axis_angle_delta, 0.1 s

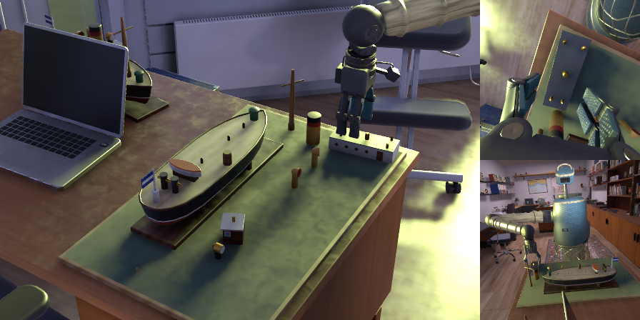R 674 -135 823, 1 0 -100, -38 93 -1, 78. Camera -207 948 1657, 63 -53 -56, -65 -76 -2

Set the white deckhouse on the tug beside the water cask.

position: 0.1 0.1 -0.7
